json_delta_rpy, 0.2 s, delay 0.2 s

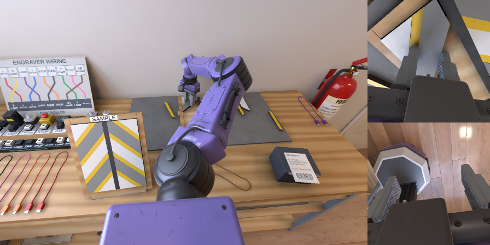R 377 -312 146, 0 0 -100, 0 -100 0, 94. L 138 794 37, 1 -1 -100, 72 -70 1, 33. Base. Head 86 45. Camera 56 81 594, 5 71 -71, 100 -7 0

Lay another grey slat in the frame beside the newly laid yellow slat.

{"left": {"position": {"x": -0.3, "y": -0.8, "z": 2.8}, "grip": 0.51}}
